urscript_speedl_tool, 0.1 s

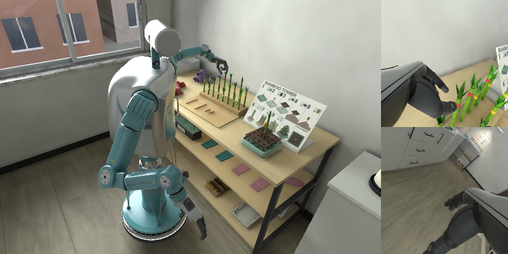R 26 821 523, 0 100 -1, 72 0 -69, 96, tips 15 -12 123, 21 106 124, 4 106 125. L 260 655 1645, 27 71 -66, -93 0 -38, 13, tips 15 -27 125, 16 -66 125, 7 -44 74. Base. Camera 879, 1 57 82, 100 -2 0

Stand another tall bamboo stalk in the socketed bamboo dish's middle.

speedl(in_tool([0.000, 0.000, 0.000, 0.00, 0.00, 0.00]), a=5) # right
rq_move(0) # right
set_thumb([0.000, 0.000, 0.000]) # right
set_index([0.000, 0.000, 0.000]) # right
set_middle([0.000, 0.000, 0.000]) # right
speedl(in_tool([0.005, -0.001, 0.048, 0.00, 0.00, 0.00]), a=5) # left
rq_move(221) # left
set_thumb([0.000, 0.000, 0.000]) # left
set_index([0.000, 0.000, 0.000]) # left
set_middle([0.000, 0.000, 0.000]) # left
set_base([0.000, 0.000, 0.00])
